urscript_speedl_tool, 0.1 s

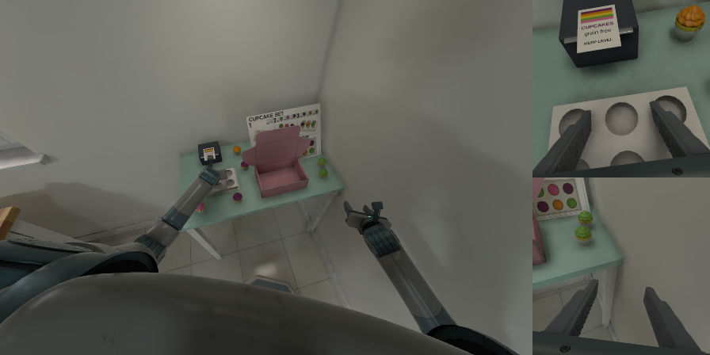R 381 688 337, 19 64 74, 97 0 -25, 69. L -278 803 584, -17 78 60, 96 0 26, 85. Base. Head 11 54. Camera 825, 0 81 58, 100 0 0

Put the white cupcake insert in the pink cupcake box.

speedl(in_tool([0.000, 0.000, 0.000, 0.00, 0.00, 0.00]), a=5) # right
rq_move(117) # right
speedl(in_tool([0.091, 0.006, -0.131, 0.00, 0.00, 0.00]), a=5) # left
rq_move(103) # left
set_base([0.000, 0.000, 0.00])
set_head([0.00, 0.00])
